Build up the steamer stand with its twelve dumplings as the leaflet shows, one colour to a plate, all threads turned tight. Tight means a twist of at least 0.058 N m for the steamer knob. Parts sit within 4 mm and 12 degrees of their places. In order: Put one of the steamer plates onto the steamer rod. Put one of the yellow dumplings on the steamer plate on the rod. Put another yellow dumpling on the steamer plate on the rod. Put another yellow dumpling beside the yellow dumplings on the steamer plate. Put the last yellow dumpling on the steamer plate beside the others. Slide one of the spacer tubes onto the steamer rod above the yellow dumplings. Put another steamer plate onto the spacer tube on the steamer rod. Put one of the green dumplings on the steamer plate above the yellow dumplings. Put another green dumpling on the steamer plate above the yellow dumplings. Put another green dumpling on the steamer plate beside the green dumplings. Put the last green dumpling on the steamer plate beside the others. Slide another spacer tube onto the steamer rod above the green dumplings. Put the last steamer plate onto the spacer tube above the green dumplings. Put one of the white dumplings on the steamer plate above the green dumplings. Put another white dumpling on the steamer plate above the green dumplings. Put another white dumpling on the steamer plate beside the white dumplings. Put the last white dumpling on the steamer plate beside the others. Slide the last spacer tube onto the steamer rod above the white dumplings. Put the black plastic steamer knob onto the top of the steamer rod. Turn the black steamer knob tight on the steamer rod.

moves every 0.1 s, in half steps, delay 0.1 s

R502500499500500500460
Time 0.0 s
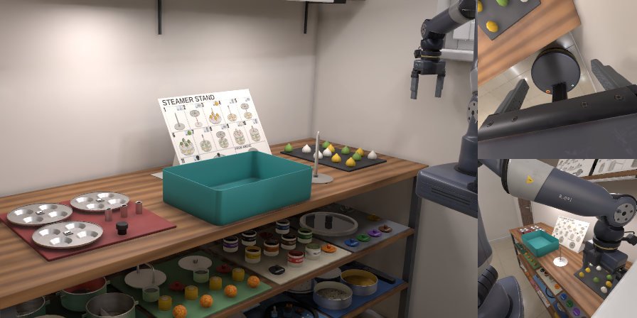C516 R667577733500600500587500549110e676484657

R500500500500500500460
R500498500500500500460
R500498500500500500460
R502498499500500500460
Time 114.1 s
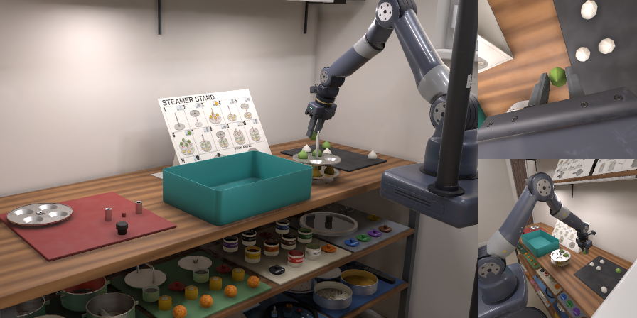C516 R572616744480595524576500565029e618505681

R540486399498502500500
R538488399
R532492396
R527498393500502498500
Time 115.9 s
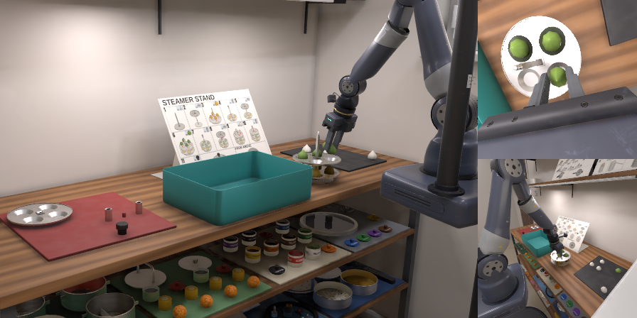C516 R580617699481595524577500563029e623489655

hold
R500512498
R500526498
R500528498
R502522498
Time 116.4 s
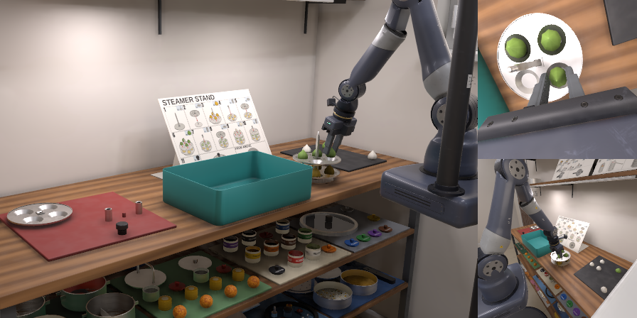C516 R579621698481595524577500563029e621491657

R502516498
R502508500500500500512
R502502500
hold
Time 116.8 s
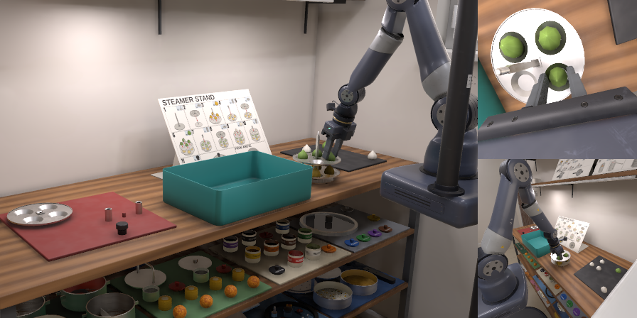C516 R579624698481595524577500563034e618492659

hold
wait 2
R507476493
R513454494
R526444518500502500500
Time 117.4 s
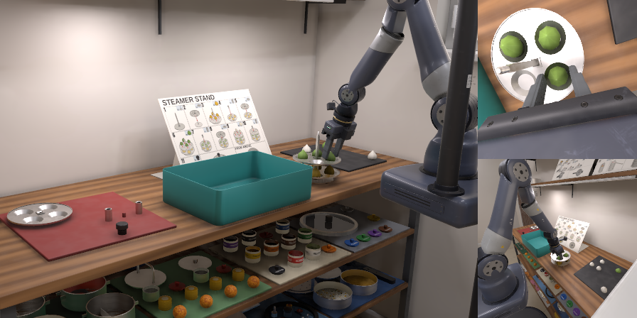C516 R580622698481595524577500564041e620491658

R535448550
R537464575500504502500
R535482590
R529494598500504500500
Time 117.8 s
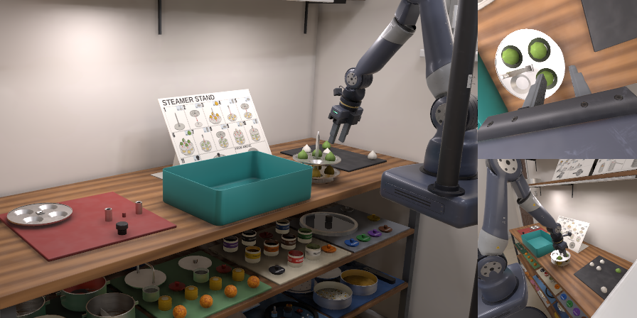C516 R586612707480595524578500562041e629487656

R525500601500506498505
R521506600502506498500
R517510600502506500500
R515512599502506500500
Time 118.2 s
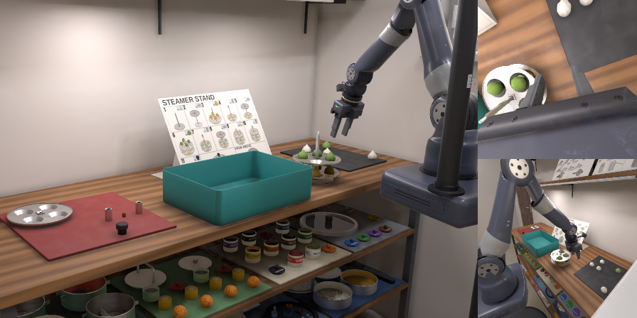C516 R591612729482595525581500559046e630492667

R513514599502506500500
R509516601500508500500
R505518600500508500500
R503520600502506500500
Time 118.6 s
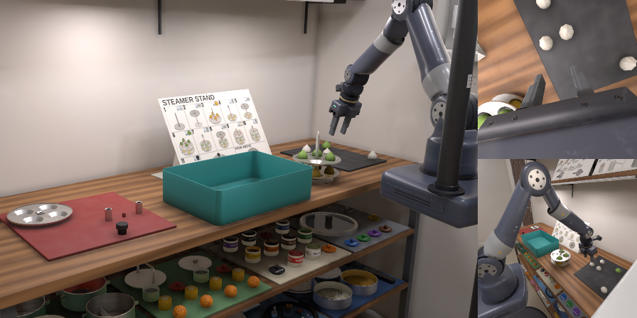C516 R594615751483595525583500555046e629501681

R501522595502506500500
R501524597502506500500
R499524597502506500500
R497526595502506500500
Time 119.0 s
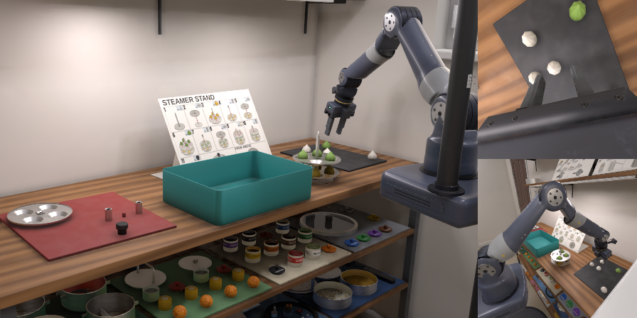C516 R594620774484595526586500551046e627514695

R498528593500504500500
R501526585500504500500
R503522575502504500500
R503518559
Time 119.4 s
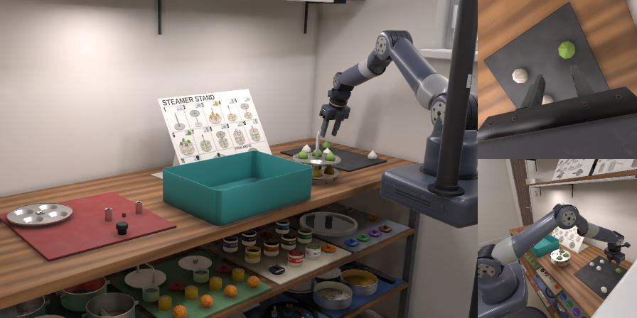C516 R594626794485595526588500548046e626533707

R504512539
R503506521
hold
hold
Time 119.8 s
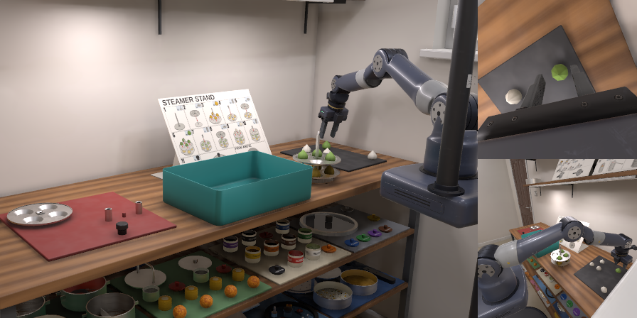C516 R594630804486595527588500547046e627546712

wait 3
R500498498
hold
hold
R500516498500500500494
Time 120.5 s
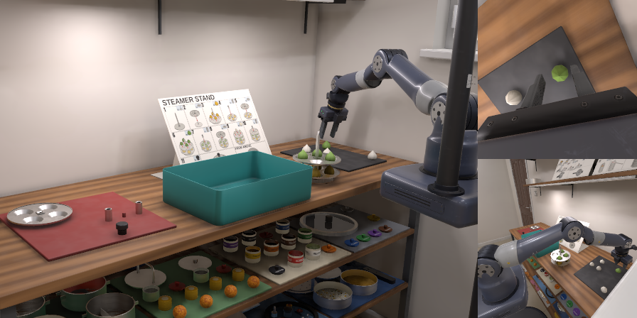C516 R594630804485595527588500547046e626546712

R500534498
R502538498
R502530498
R502518498
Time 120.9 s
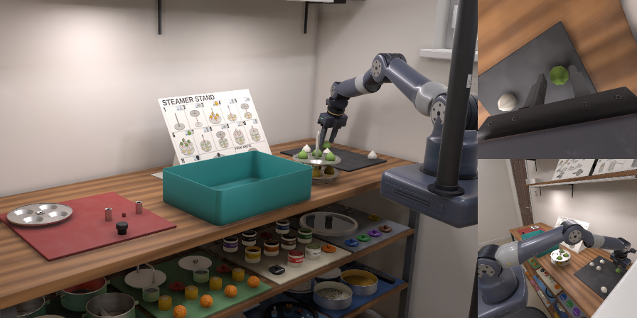C516 R594636804486595527588500547040e626550713

R500508498
R500502498
hold
R500498498500500500489
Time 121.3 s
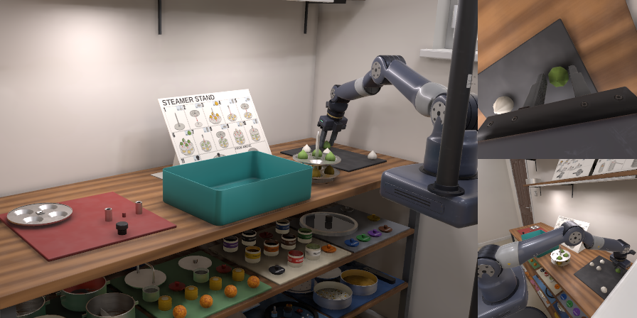C516 R594639804486595527588500547040e626551714

hold
hold
hold
hold
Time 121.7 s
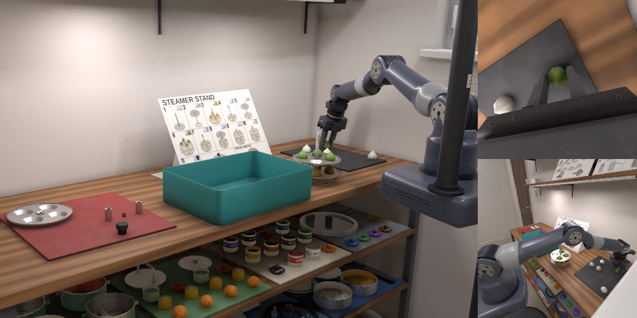C516 R594639804486595527588500547032e626551714

R502498500500500500497
hold
hold
hold
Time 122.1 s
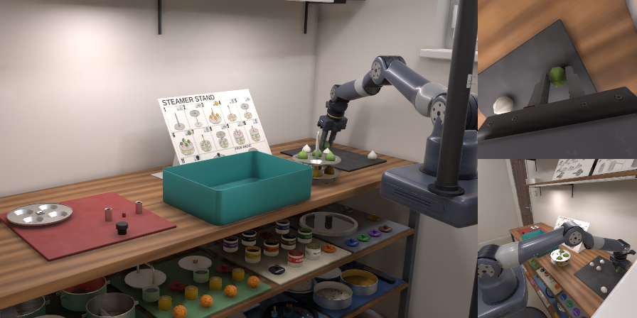C516 R594639804486595527588500547029e626552714

hold
R500494498
R500488498
R500482498
R502480498
R502486498
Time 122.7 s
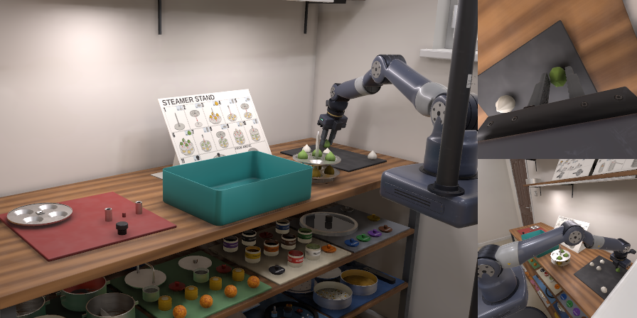C516 R594637804486595527588500547029e626550713

hold
R500498498
hold
R500494498
R501474496
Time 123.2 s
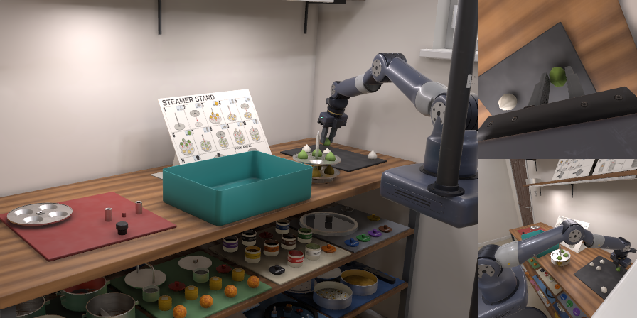C516 R594635804486595527588500547029e626549713

R500450488
R500434464500502500500
R498430437
R496434418500502500500
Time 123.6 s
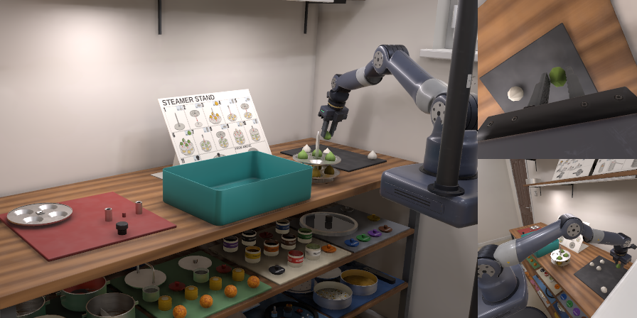C516 R594628802486595527588500547029e627539710

R495442412500504500500
R494448408500504500500
R493454404
R493458400498504500500
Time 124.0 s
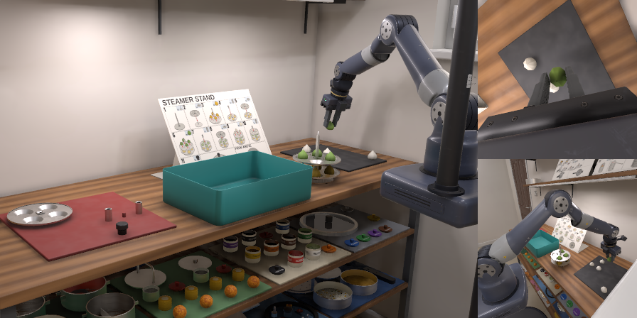C516 R593613782486595528590500545029e627516697

R493460402
R493462400498504500500
R491466399500504500500
R490468397500504500500
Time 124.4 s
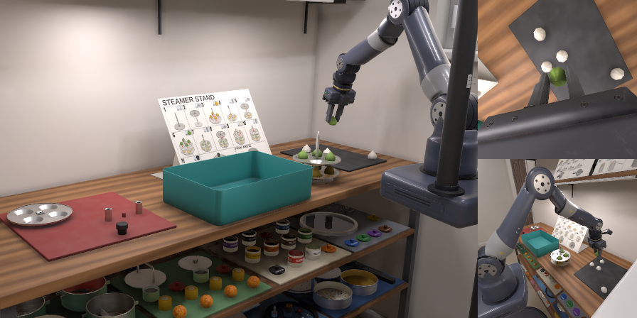C516 R591605760487595528591500542029e628501681

R489470399498504500500
R488472397
R487476399498504500500
R486480397
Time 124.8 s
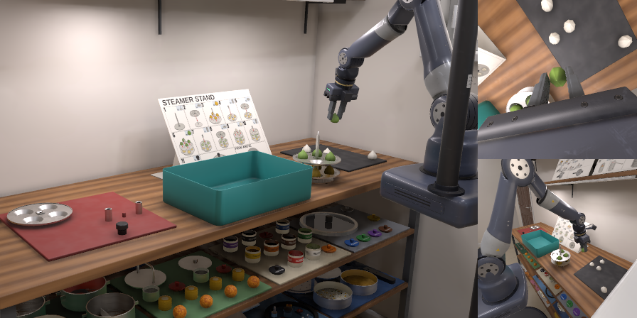C516 R588598737488595529592500540029e630490664

R484482394500504500500
R480488396500504500500
R475496397
R471510402498502500500
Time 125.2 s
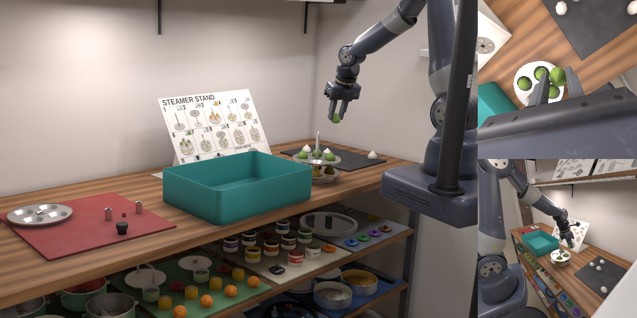C516 R585595714489595530593500537029e634484649

R466522406498504500500
R458542419
R453558436500502502500
R454570460498502502500
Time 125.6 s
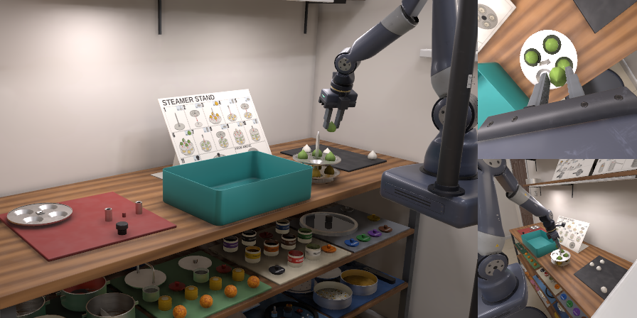C516 R578598696490595530594499535029e631484643

R458574481498502500500
R468560497
R480542501
R491520503500500502500
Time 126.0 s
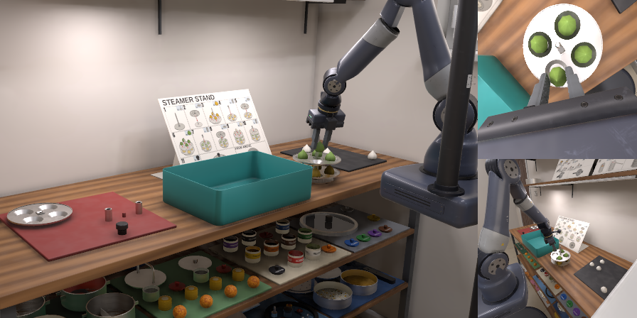C516 R568615689490595529594499533029e616490648

hold
hold
hold
hold
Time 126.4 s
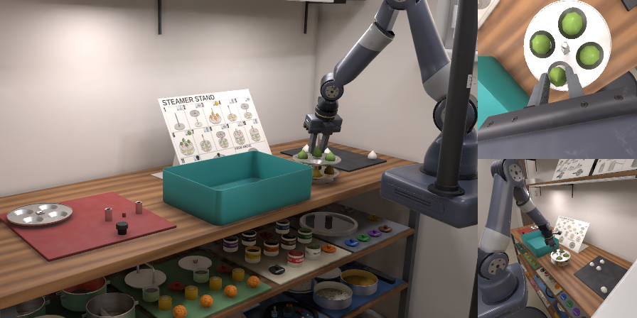C516 R566617689490595529594500533029e614491650

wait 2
R504500501
hold
R502498500
hold
R502500500
R502512500
R502522500
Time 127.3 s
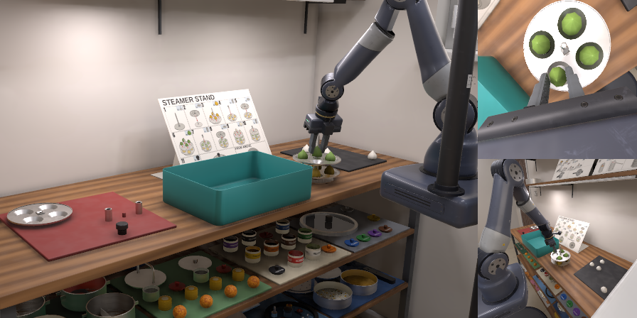C516 R567617689490595529594500534029e614491650

R502524500
R504522499
R502514500
R502508500500500500512
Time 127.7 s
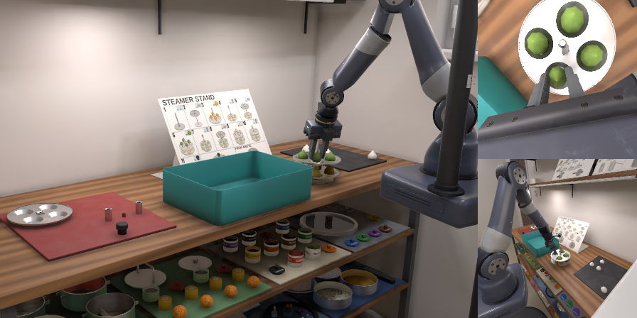C516 R567623689490595529594500534029e610494652

hold
hold
hold
hold
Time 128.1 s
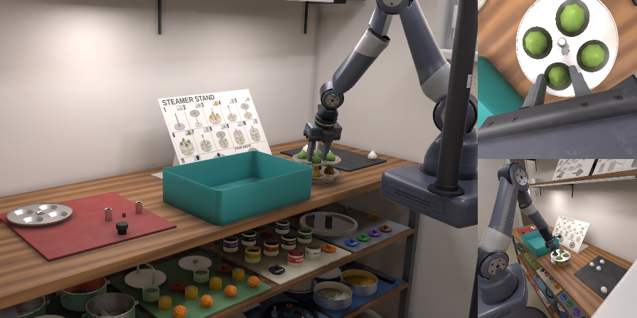C516 R567624689490595529594500533041e609495652

hold
R503476492
R504450484
R495428481502498500500
R478416486504494503500
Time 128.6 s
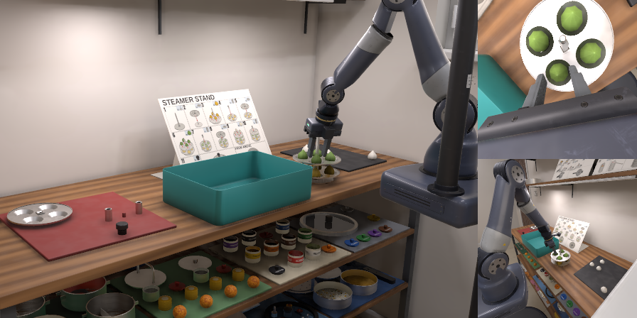C516 R567618688490595529594500534041e613492649

R454422507506492503500
R439438531506492503490
R434460546506492503500
R441478552506494501500
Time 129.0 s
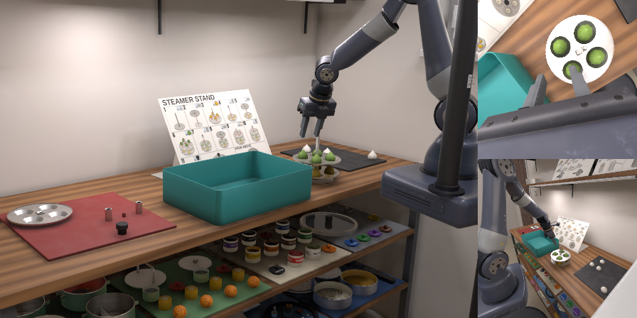C516 R558602689486594532592500538041e619488644

R453490543504496501500
R467496529
R483498516502498502500
hold
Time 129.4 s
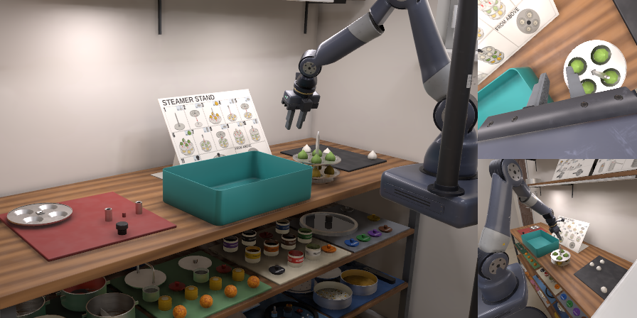C516 R547599698485593534591499541031e613491648

hold
R502500498
hold
B499503500
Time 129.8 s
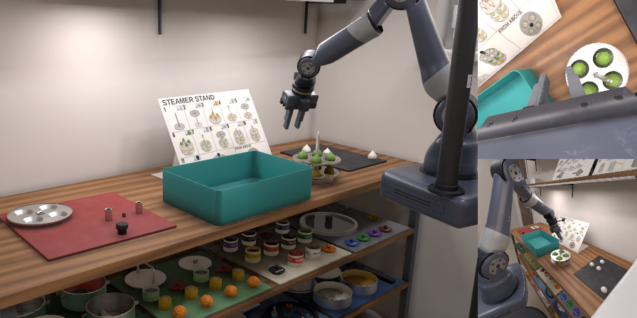C516 R546599699484592535591500542031e613492649

B497510500
B495518500
B493525500
B491531500
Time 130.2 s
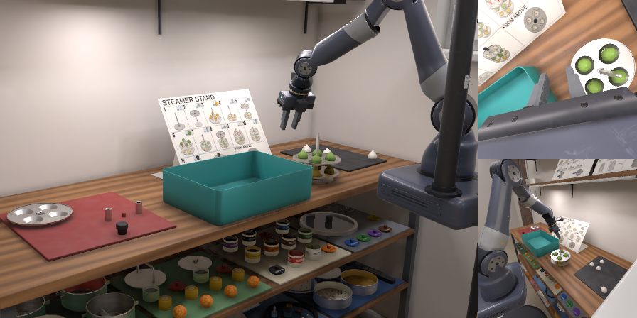C516 R542599695484592534591500542031e610492646

B490537500
B488544500
B486549500
B485554500
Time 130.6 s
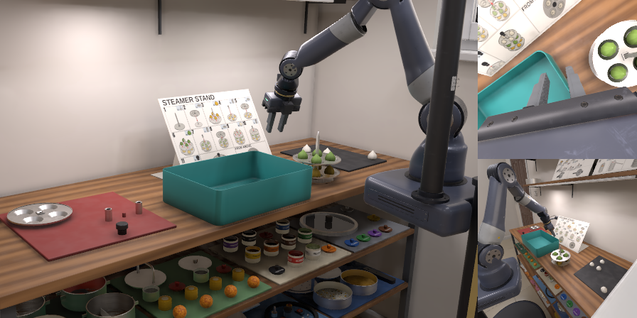C516 R529600682484592535591500542031e598492634

B484558500
B483562500
B482564500
B482566500
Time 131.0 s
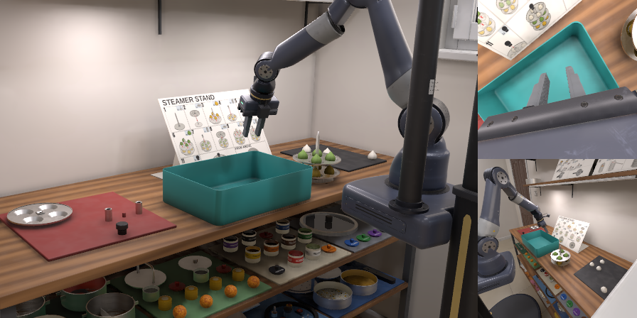C516 R509599663484592535591500542031e579492615

B481567500
B481567500
B481567500
B482566500
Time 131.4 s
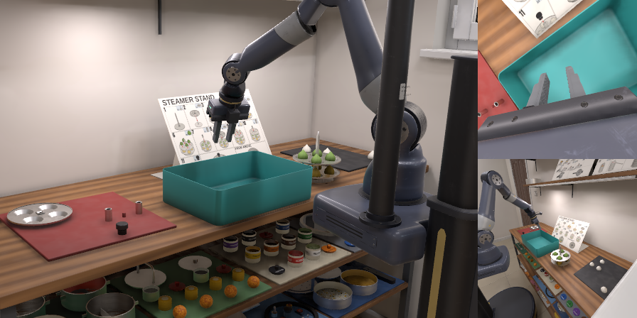C516 R487599641484592535591500542031e557492594

B482565500
B483561500
B484558500
B485553500
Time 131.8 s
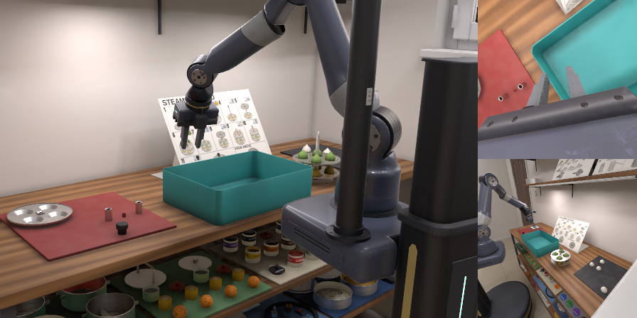C516 R466599621484592535591500542031e535492573

B486550500
B488543500
B489538500
B491532500
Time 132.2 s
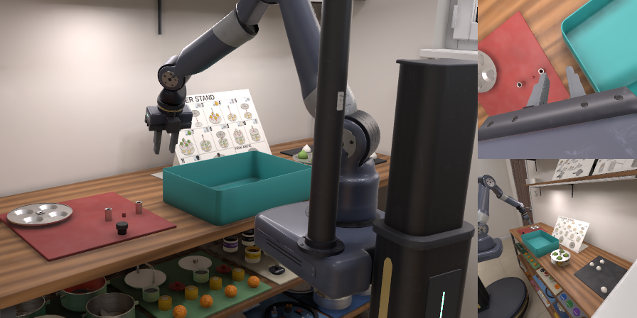C516 R450599606484592535591500542031e519491558

B493525500
B495518500
B497510500
hold
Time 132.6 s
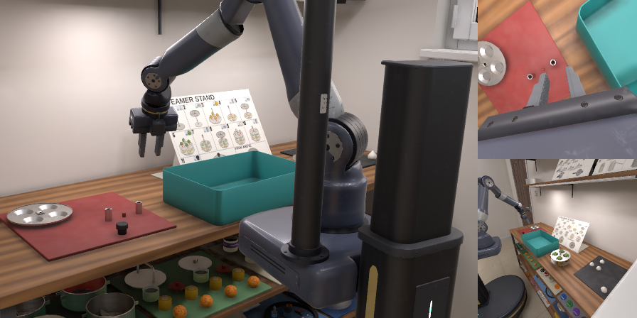C516 R443599598484592535591500542031e511491549

hold
hold
hold
hold
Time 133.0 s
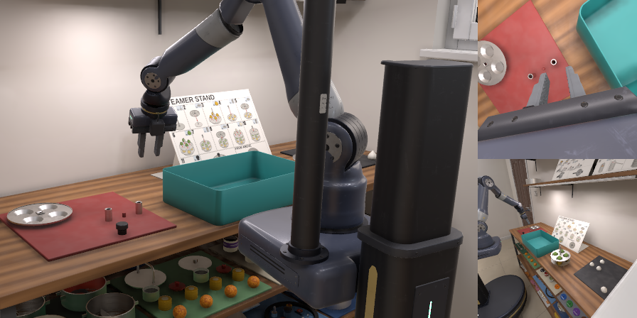C516 R443599599484592535591500542031e510491549

hold
R495522503
R489548508
R481572515502498500500
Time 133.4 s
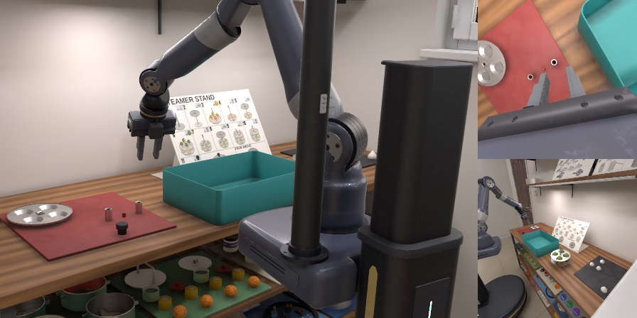C516 R442603599484593535591500542031e508492549

R479586517504496503500
R479588517504498503500
R483578516504498503500
R488562512
